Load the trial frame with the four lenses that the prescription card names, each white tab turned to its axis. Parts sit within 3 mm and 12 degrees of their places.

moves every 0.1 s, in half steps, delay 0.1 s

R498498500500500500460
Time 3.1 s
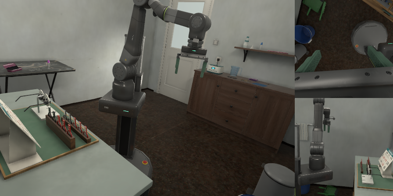C520 R556546467500600500401500517110e492461529

R492490498500498500460
R482476494500496500460
R456472486500492500500
R424482473500486500500
R402498465500482500460
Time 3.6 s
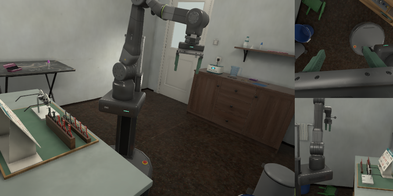C520 R549542464500600500401500512078e489460530

R396512461500482500460
R396522461500480500468
R396528463500480500500
R398530463500478500500
R398532463498478502500
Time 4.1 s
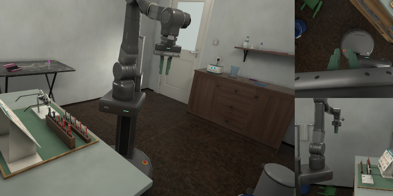C520 R522546454501600501400501493017e481459532

R398536463498478502500
R398538463500476502500
R400538461500476502500
R400540463500476502500
R402542463498476500500
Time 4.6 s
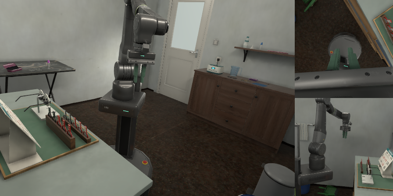C520 R495556444501600501404501472017e479460527

R402542463498478500500
R402542463500478502500
R402544463500476502500
R402546463500476502500
R402546465498478502500
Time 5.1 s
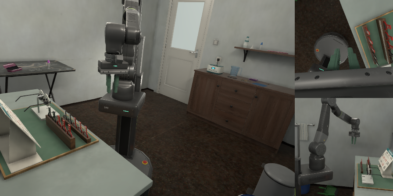C520 R468568434501600501412501452017e476462514

R404548465498478502500
R406548465500478502500
R406550463500480500500
R406552465498480500500
R412552469498482502500
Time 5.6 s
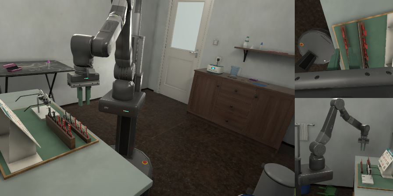C520 R442581424501600501424501435017e468468497

R424548473500486502500
R446540481500490502500
R470532490498492500500
R488520498
R496506500
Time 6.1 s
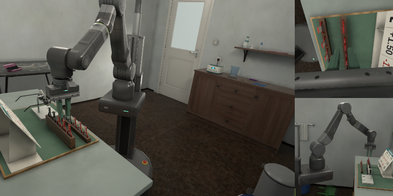C520 R427593418501600500432501427017e459476484

R500500500500500502500
hold
hold
R502506502
R502518500
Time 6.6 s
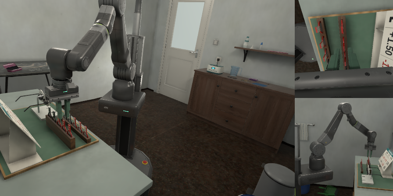C520 R426593418500600500432500427017e458477483

R502524500
R502520500
R500510502
R500504502
hold
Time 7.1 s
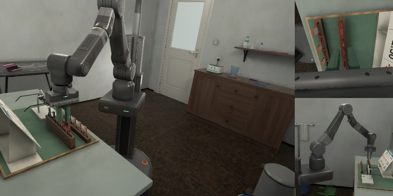C520 R426598418500600500432500427017e458479480

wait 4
R502496504
hold
hold
hold
R500498500500500500482
hold
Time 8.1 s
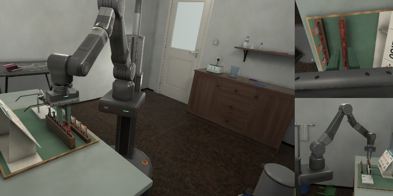C520 R427598418500600500432500427017e458478481

hold
hold
hold
hold
R500496502
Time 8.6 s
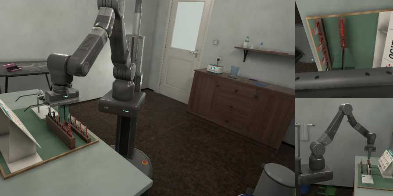C520 R427598418500600500432500427003e458479481

R500480502
R500460504
R494436510
R484422520
R466424540
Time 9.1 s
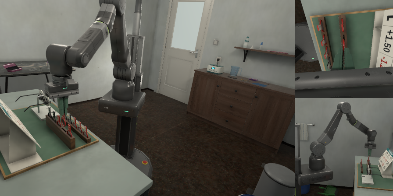C520 R425587419500600500432500427003e459475485

R451436559
R441448569
R437458573
R435468575
R435472577
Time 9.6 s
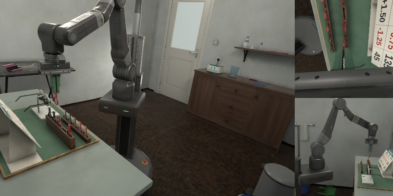C520 R411573435500600500432500427003e456468501

R433478579
R433484579
R433492579
R435500577
R443514569500500500500
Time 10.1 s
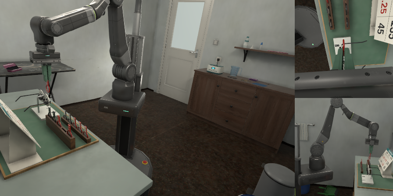C520 R392569456500600500432500427003e452465511

R455524554
R474526530
R490522512
R500512504
hold
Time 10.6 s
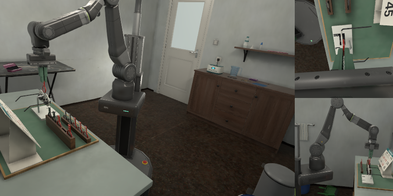C520 R383575466501600500432500427003e446466512

hold
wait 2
R502502500
R502520502
R502540502
R502548500
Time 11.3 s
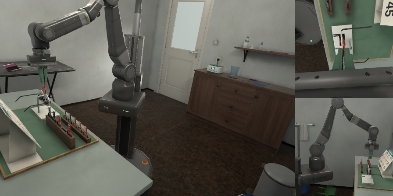C520 R384577466500600500432500427003e445466512

R502546500
R502538502
R502528502
R502516502
R502508502
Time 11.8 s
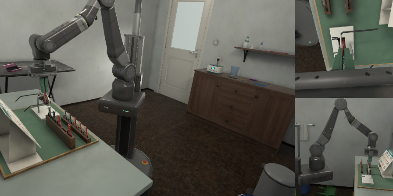C520 R383588466500600500432500427003e441469507

R502504502
hold
hold
R502500500500500500515
hold
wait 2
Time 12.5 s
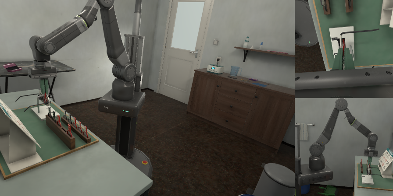C520 R383589466500600500432500427010e441469506

hold
hold
R502488502
R502470502
R518466490
R550476469
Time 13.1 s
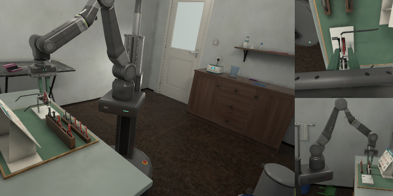C520 R383587466500600500432500427018e442469507

R576492453
R589502445
R593510441
R593514441500500500500
R591516441
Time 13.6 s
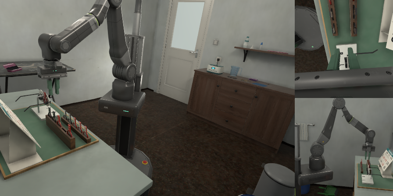C520 R403585454500600500432500427018e451467505

R591520441
R591524443500502500500
R589528445
R581536449
R570542455
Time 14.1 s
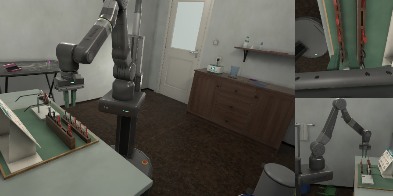C520 R427591438499600501431500428018e460469496

R550540469
R526534486
R508522496
hold
R500500502
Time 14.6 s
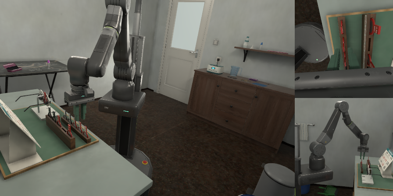C520 R438601430500600501431500428018e464474487

hold
hold
R500510502500498500500
R500520504
R500520504
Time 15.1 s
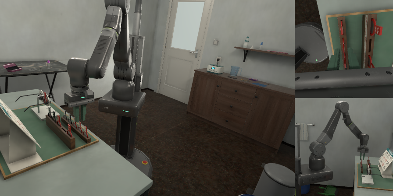C520 R438603430500600501431500427018e464474486

R500514504
R500508504
hold
hold
hold
R500498500498500500482
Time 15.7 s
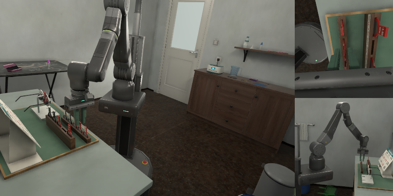C520 R438606431500600501432500427018e463476484

hold
hold
hold
hold
hold
R500488502
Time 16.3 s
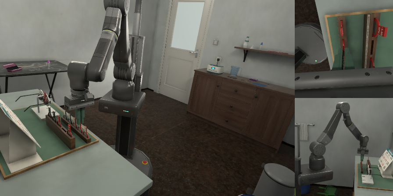C520 R438605430500600500432500427003e463475484

R500472502
R494446508504500502500
R484424514508500508500
R466414526514500514500
R444420541518500520500
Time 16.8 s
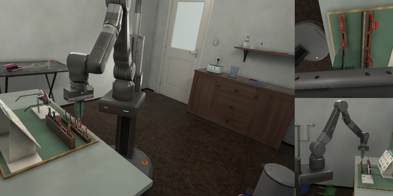C520 R437595432497600503432500427003e464471491

R427434553520500524500
R419444559522500526500
R413454563524500526500
R409462565526500526500
R407470567524500526500
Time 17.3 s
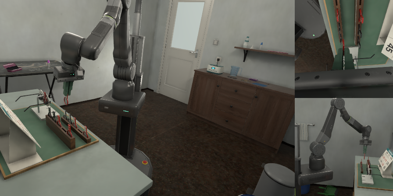C520 R417577445477595521432500427003e462467500

R407478569524500526500
R413490565522500524500
R423508555518498520500
R444520539512498516500
R472526522508500510500
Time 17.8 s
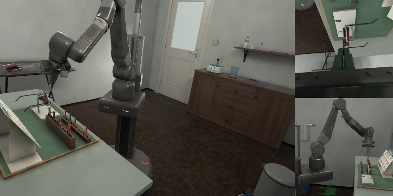C520 R393573462458582539432500427003e456468500

R492522510
hold
R500502502
hold
hold
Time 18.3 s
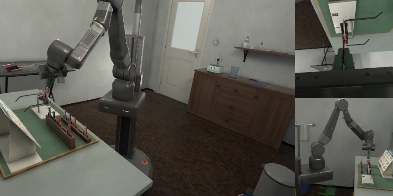C520 R389577465455579542432500427003e453470496

R504520502500500502500
R506540500502500502500
R504548500
R502544502
R500536502
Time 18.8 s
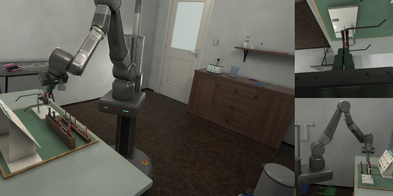C520 R390586464454578543431500427003e452473492

R500526502
R502518502
R502510502
hold
hold
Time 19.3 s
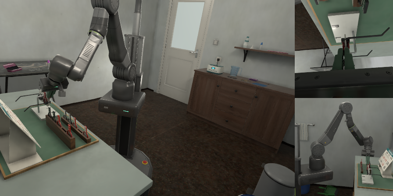C520 R390592465454578543432500427003e450476487

R502500502500500500515
hold
hold
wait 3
R500494502
R500480502
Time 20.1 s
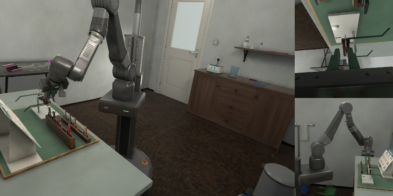C520 R390592465454578543432500427018e450476487

R502462500498500498500
R512444488490500490500
R522436474482500482500
R532450454476500476500
R539474440476500472500
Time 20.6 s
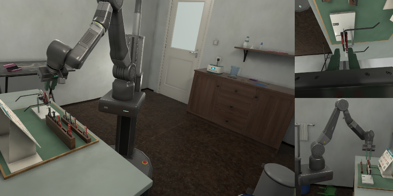C520 R393579460462585535432500427018e453470496

R543498432476500472500
R543514432474500474500
R543526436474500474500
R541536440474500472500
R535546448478500474500
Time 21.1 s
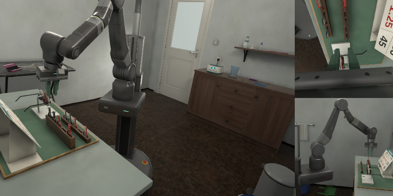C520 R405583440488599511432500427018e454470495

R526550460480500478500
R516542478486500486500
R508530494492500492500
R504516500496500496500
R502504502
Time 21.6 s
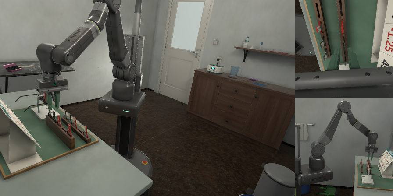C520 R409593434500600500432500427018e451473491

hold
hold
R500510502
R500522502
R500522502
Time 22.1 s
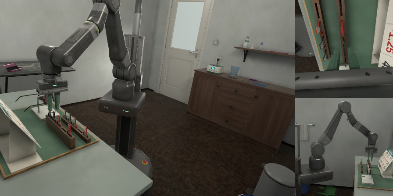C520 R409595434500600500432500427018e450474490

R502516502
R502508502
hold
hold
R502498502500500500482
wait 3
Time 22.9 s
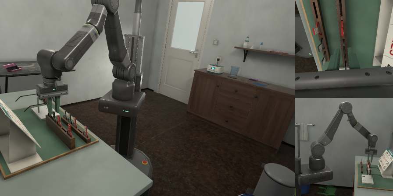C520 R409598434500600500432500427018e450475488

hold
hold
R500496502
R500480502
R500458504
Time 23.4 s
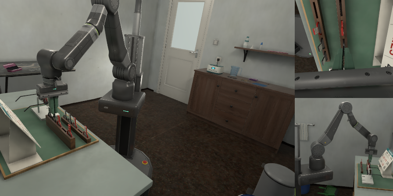C520 R409597434500600500432500427003e450475488

R494432512
R482418522
R464420542
R449432561
R439446575500502500500
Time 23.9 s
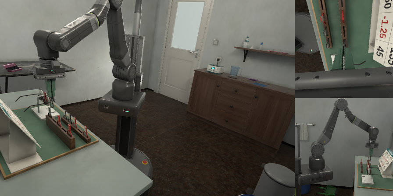C520 R403579441500600500432500427003e452469499

R435458579
R433468583
R433476583
R431484583
R431494583500500500500
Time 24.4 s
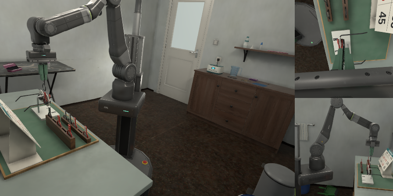C520 R385569462500600499431500427003e449465512

R439508575
R451520563
R470526538
R488526516
R500516504
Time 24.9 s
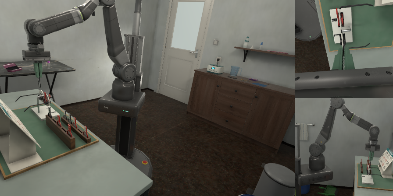C520 R371574478501600499431500427003e441467515

hold
hold
hold
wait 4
R502520498
R502542498502500498500
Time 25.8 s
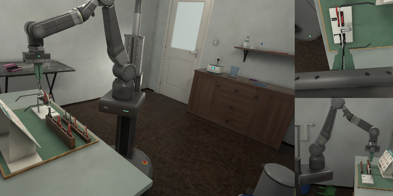C520 R371575478500600499431500427003e440467515

R502550498
R502544500
R502536502
R502526502
R502518500
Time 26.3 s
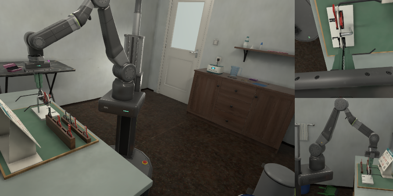C520 R371587478501600500431501427003e435470510

R502510500
hold
R504500502
hold
hold
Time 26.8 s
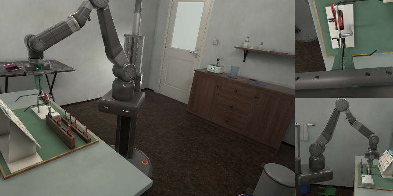C520 R371589478501600500431501427003e434471509

R504500500500500500515
hold
hold
hold
hold
hold
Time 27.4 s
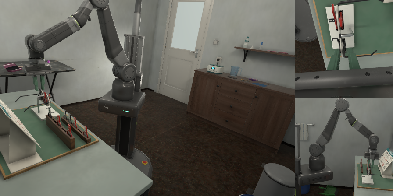C520 R371590478501600500431501427018e434471509

R502494502
R502480502
R504462500
R518448490
R538446478
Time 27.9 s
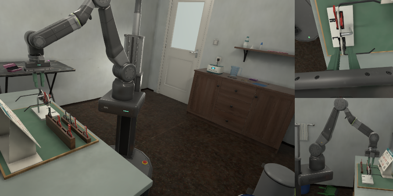C520 R372584478501600500431501427018e436470511

R564460459
R583482447
R593500441
R593512441
R591520441498498500500
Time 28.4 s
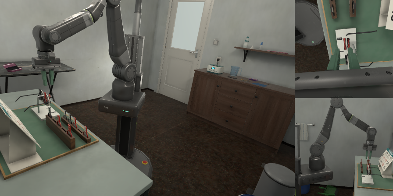C520 R394579463501600501431501427018e450465511

R589526441
R589530443
R587536445500500500500
R585540445
R581546447
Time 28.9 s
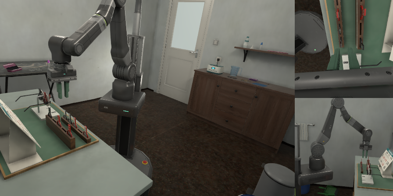C520 R415586449500600500432500427018e456466505

R572550455
R556552465
R534544480
R514530492
R504514500
